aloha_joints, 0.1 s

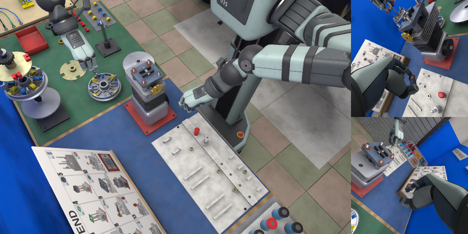R joints 116 11 33 50 -6 -68 -78, 615 -77 294, -1 -1 -100, 0 100 -1, 11, tips 13 23 105, 13 56 106, 5 37 63, -8 33 56. L joints 131 51 43 139 41 22 -41, 414 164 191, 0 0 -100, -90 44 0, 5, tips 14 -25 91, 15 -49 92, 5 -37 54, -8 -35 49. Torso joints 825. Base. Camera 723 452 880, -31 -37 -88, -80 59 4
[2.289, 0.895, 0.759, 2.421, 0.710, 0.389, -0.707, 0.07, 0.014, -0.025, 0.091, 0.015, -0.049, 0.092, 0.005, -0.037, 0.054, -0.008, -0.035, 0.049, 2.031, 0.187, 0.584, 0.866, -0.106, -1.185, -1.368, 0.13, 0.013, 0.023, 0.105, 0.013, 0.056, 0.106, 0.005, 0.037, 0.063, -0.008, 0.033, 0.056, 0.825, 0.000, 0.000, 0.000]

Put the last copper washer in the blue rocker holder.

[2.367, 0.630, 0.858, 2.395, 0.828, 0.337, -0.268, 0.00, 0.015, -0.030, 0.089, 0.016, -0.046, 0.090, 0.005, -0.037, 0.055, -0.008, -0.034, 0.049, 2.034, 0.188, 0.584, 0.872, -0.106, -1.183, -1.367, 0.13, 0.013, 0.023, 0.105, 0.012, 0.056, 0.106, 0.005, 0.037, 0.062, -0.008, 0.033, 0.055, 0.825, 0.000, 0.000, 0.001]
